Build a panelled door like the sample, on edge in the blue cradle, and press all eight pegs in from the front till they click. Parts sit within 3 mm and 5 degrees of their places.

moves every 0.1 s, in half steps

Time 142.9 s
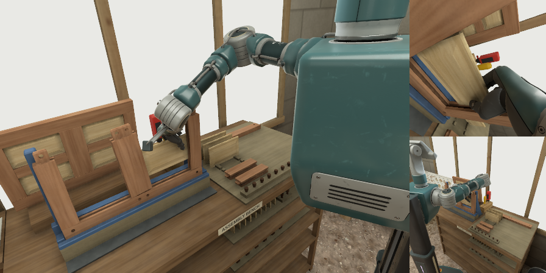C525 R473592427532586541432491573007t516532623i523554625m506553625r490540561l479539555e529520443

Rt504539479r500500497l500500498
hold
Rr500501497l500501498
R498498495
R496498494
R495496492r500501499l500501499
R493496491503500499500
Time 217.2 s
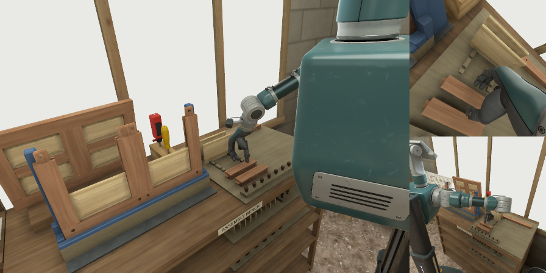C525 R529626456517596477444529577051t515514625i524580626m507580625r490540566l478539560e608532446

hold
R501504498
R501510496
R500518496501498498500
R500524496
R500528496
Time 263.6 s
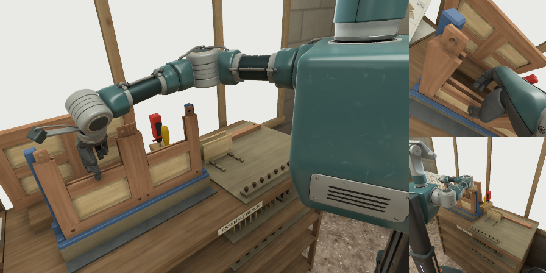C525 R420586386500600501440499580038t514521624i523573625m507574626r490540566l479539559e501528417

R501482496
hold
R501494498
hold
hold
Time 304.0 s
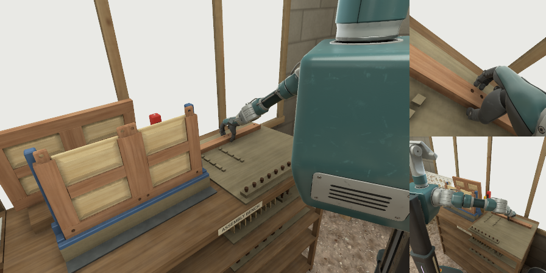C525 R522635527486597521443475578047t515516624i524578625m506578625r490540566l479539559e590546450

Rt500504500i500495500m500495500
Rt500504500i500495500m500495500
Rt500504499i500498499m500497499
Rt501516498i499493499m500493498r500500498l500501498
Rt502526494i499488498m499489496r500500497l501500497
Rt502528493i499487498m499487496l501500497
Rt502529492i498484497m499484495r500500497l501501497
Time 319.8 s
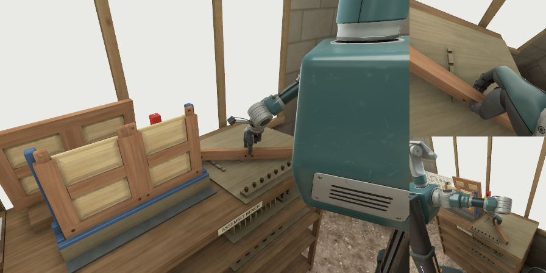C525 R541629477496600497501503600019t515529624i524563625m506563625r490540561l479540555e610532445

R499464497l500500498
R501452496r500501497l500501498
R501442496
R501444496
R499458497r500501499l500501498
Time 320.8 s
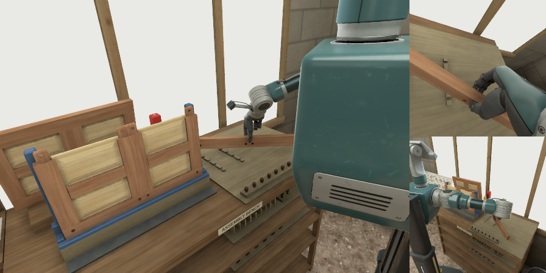C525 R541614477496600497501503600019t515529624i524563625m507563625r490542556l478542551e618532440

R490480498501498498500
R477460498501496498500
R458430497502492501500
R446406497502488501500
R434392494503486499500
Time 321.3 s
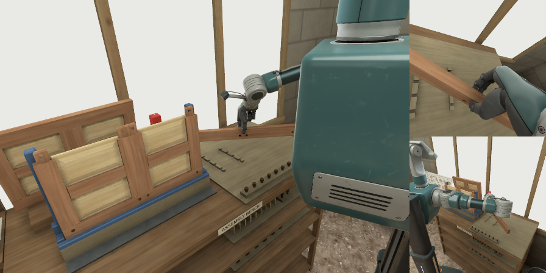C525 R535604477497600498497502600019t515529624i524563625m507563625r490542556l478542551e616531442

R425388489501486498500
R418390484501484498500
R416394479501484498500
R414400474503484499500
R410404466503484499500
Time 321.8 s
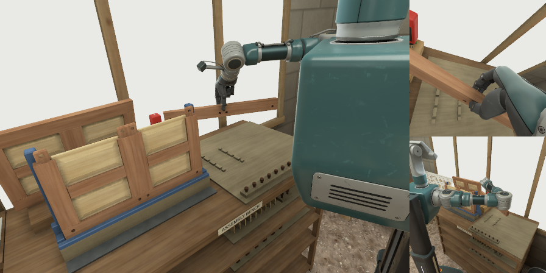C525 R512574473499600499482501598019t515529624i524563625m507563625r490542556l478542551e600527449

R405412458501484498500
R403418451501484498500e404456517
R401426444503484499500e402454510
R402432438502484501500e401458503
R401442429500484500500e399460496
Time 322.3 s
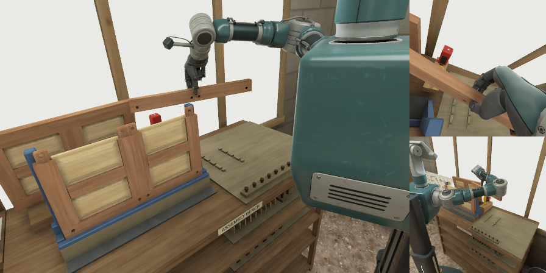C525 R485554460501600499468501595019t515529624i524563625m507563625r490542556l478542551e575516453

R401448422501484498500e397462489
R403460417503484499500e396462480
R406468409502486501500
R410474402502486501500
R417482396501484498500t503521493r500501499
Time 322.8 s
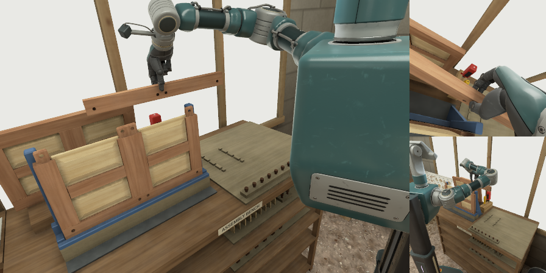C525 R460544438502600500455500589019t515529624i524563625m507563625r490542556l478542551e547507447

R424492390501484498500e407480457
R432498385500486500500e415482453
R448504382502486501500e424488452
R463508388502488501500e433496456
R477508412500492500500e451498465
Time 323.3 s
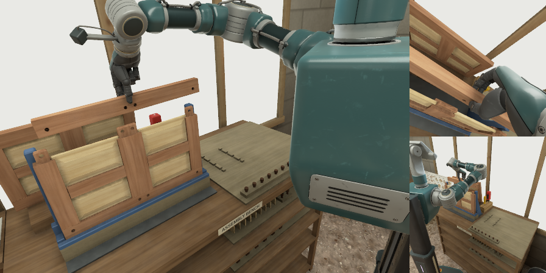C525 R443544409503600502443500582019t516529624i524563625m507563625r490543556l478542551e525503435

R488506440500494500500
R498502471
hold
hold
R501498496
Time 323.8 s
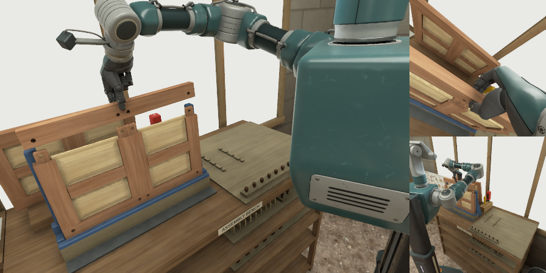C525 R442545402503600502441500581019t516529624i524563625m507563625r490543556l478542551e521502432

hold
R500502496
R501506496501498498500
R501510496
R501508496
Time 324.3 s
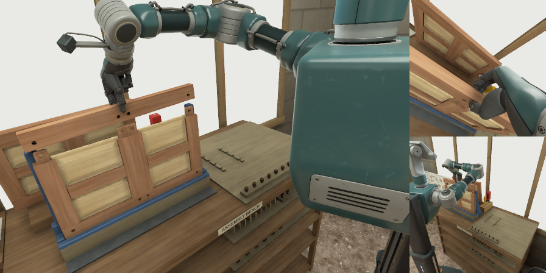C525 R442547402504600502441501580019t516529624i524563625m507563625r490543556l478542551e520503432

R501508496
R501508496
R501508496
R503508497
R504508500
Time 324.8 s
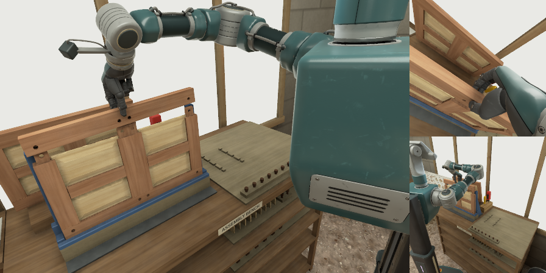C525 R442550401504600502441500580019t516529624i524563625m507563625r490543556l478542551e520505432

R506506500
R508506501499500502500
R506506500499500504500
R503506499499500504500
R501502498497500503500
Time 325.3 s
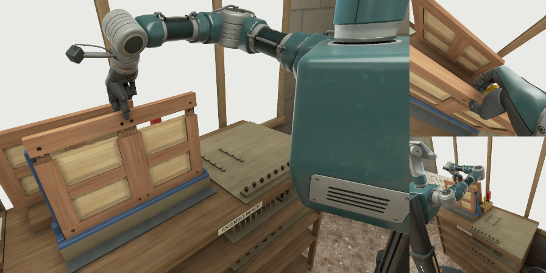C525 R443552402502600501440500580019t516529624i524563625m507563625r490543556l478542551e522506434

R501502496497500503500
R500502496
R498504495499500502500
R498506495
R501508496
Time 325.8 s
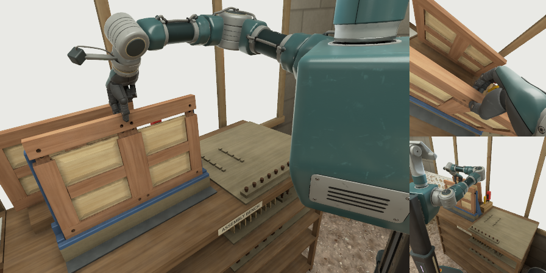C525 R442554402500600499440500580019t516529624i524563625m507563625r490543556l478542551e522508435

R501508496
R501510496
R501510496
R501508496
R501508496
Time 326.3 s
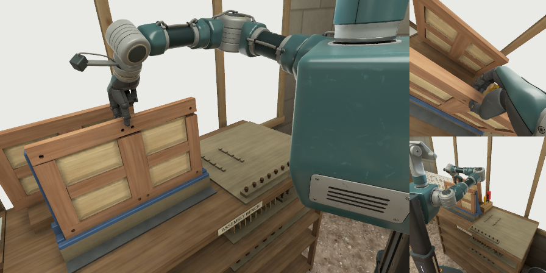C525 R442557402500600499440500580019t516529624i524563625m507563625r490543556l478542551e522509435

R501510496
R501510496
R501506496
hold
hold
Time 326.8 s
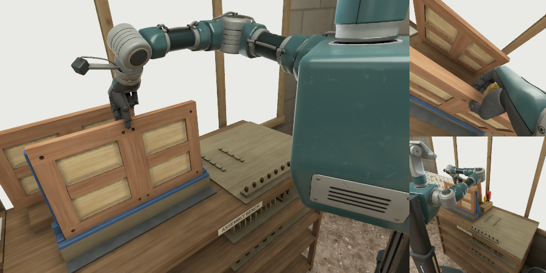C525 R442559402500600500441500580018t516529624i524563625m507563625r490543556l478542551e522510435

hold
R501498498500500500500
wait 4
R501498496
hold
hold
hold
R501500496t501513496i499493498m499494498
R501504496t500503499i500498499m500498499
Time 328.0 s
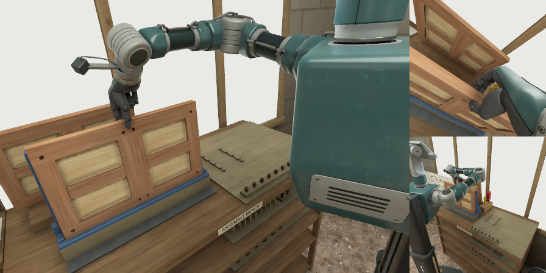C525 R442559402500600499441500580019t516529624i524563625m507563625r490543556l478542551e522510436

R501506496t500499500i500501500m500501500
Rt500499500i500502500m500502500
Rt500499500i500502500m500502500
Rt500498500i500503500m500502500
Rt500494500i500506500m500506500r500499502l500499501
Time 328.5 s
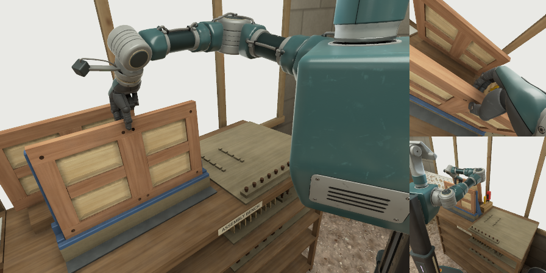C525 R442559402500600499441500580025t516526624i524566625m507566625r490543556l478542551e522511436

Rt500495500r500497503l501498505
Rt500498500i499503500r500498506l500499504
Rr500499504l501498504
Rl500499505
Rr500500502
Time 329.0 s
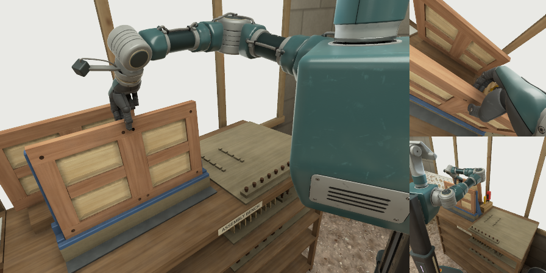C525 R442559402500600499441500580033t516523624i524571625m507571625r490540561l478539556e522511436

R499496497t499500500r500500502
R499488497r500500502
R501478496r500500502l501500501
R501466496r500500502
R501460496r500500502
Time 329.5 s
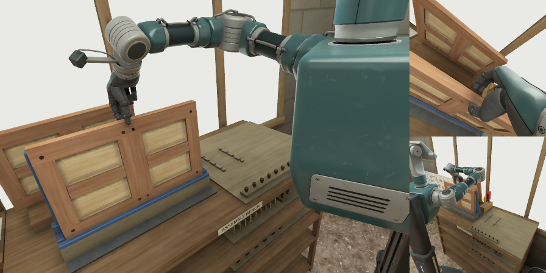C525 R442554402500600499441500580033t515523624i523571625m507571625r490540565l479539560e522509435

R501464496
R501474496
hold
hold
hold
B499501500
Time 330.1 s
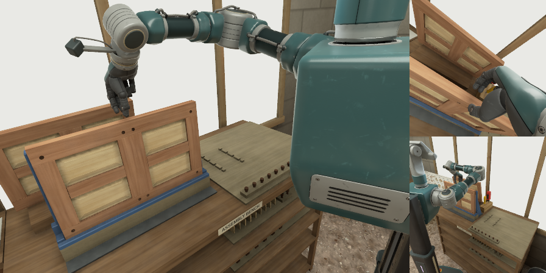C525 R442550402500600499441500580033t515523624i523571625m507571625r490540566l479539560e522507435

B492507497
R501498496 B480516493
B467525489
B458532486
B453537485
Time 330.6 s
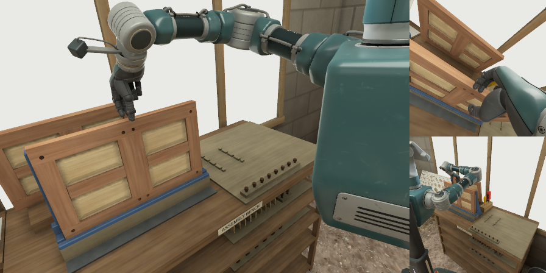C525 R450550391500600499443500582033t515523624i523571625m507571625r490540566l479539560e531506422

B453537484
B458533486
B466527488
B477518492
B490508496
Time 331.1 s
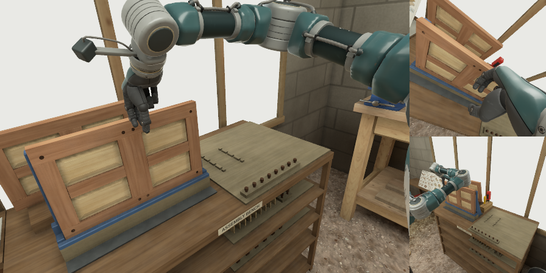C525 R463550373499600500447500585033t515523624i523571625m507571625r490540566l479539560e545507399

hold
hold
hold
hold
hold
